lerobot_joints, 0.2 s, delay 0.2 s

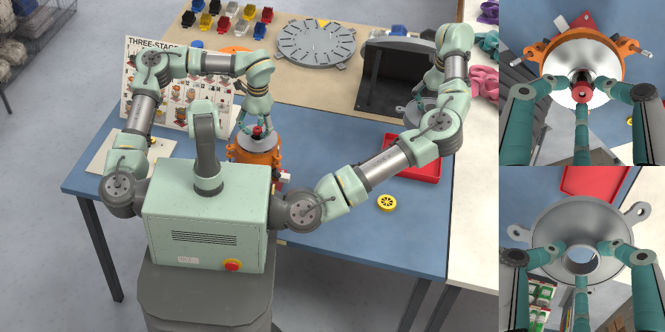R joints 139 60 -129 62 -121 132 -123, 460 -570 1145, 0 0 -100, -32 -95 0, 43, tips 0 -30 145, 25 14 145, -26 14 145. L joints 108 3 -92 91 -106 107 40, 433 -74 1043, 0 0 -100, 97 -24 0, 37, tips 0 27 146, 23 -13 146, -23 -13 146. Torso joints 342. Base. Camera -789 -188 2211, 67 8 -74, 11 -99 0
{"right_j1.pos": 138.6, "right_j2.pos": 59.9, "right_j3.pos": -128.9, "right_j4.pos": 62.0, "right_j5.pos": -120.5, "right_j6.pos": 131.5, "right_j7.pos": -123.3, "right_grip.pos": 30, "right_thumb_x.pos": 0.0, "right_thumb_y.pos": -29.9, "right_thumb_z.pos": 145.0, "right_index_x.pos": 25.0, "right_index_y.pos": 13.9, "right_index_z.pos": 145.1, "right_middle_x.pos": -26.2, "right_middle_y.pos": 14.2, "right_middle_z.pos": 145.2, "left_j1.pos": 108.2, "left_j2.pos": 2.9, "left_j3.pos": -92.0, "left_j4.pos": 91.5, "left_j5.pos": -106.4, "left_j6.pos": 107.4, "left_j7.pos": 40.1, "left_grip.pos": 26, "left_thumb_x.pos": 0.0, "left_thumb_y.pos": 26.9, "left_thumb_z.pos": 146.3, "left_index_x.pos": 23.4, "left_index_y.pos": -13.2, "left_index_z.pos": 146.2, "left_middle_x.pos": -22.6, "left_middle_y.pos": -13.3, "left_middle_z.pos": 146.2, "t1.pos": 341.7, "forward.pos": 0.0, "left.pos": 0.0, "turn_left.pos": 0.0}

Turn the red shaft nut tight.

{"right_j1.pos": 138.6, "right_j2.pos": 59.9, "right_j3.pos": -129.0, "right_j4.pos": 61.9, "right_j5.pos": -120.5, "right_j6.pos": 131.6, "right_j7.pos": -123.3, "right_grip.pos": 20, "right_thumb_x.pos": -1.0, "right_thumb_y.pos": 7.1, "right_thumb_z.pos": 124.0, "right_index_x.pos": -11.1, "right_index_y.pos": -8.9, "right_index_z.pos": 118.1, "right_middle_x.pos": 17.0, "right_middle_y.pos": -15.7, "right_middle_z.pos": 107.1, "left_j1.pos": 105.2, "left_j2.pos": 3.0, "left_j3.pos": -88.1, "left_j4.pos": 91.5, "left_j5.pos": -111.8, "left_j6.pos": 112.5, "left_j7.pos": 100.3, "left_grip.pos": 26, "left_thumb_x.pos": 0.0, "left_thumb_y.pos": 26.5, "left_thumb_z.pos": 146.1, "left_index_x.pos": 22.8, "left_index_y.pos": -13.5, "left_index_z.pos": 146.3, "left_middle_x.pos": -22.5, "left_middle_y.pos": -13.2, "left_middle_z.pos": 146.2, "t1.pos": 341.7, "forward.pos": 0.0, "left.pos": -0.1, "turn_left.pos": 0.0}
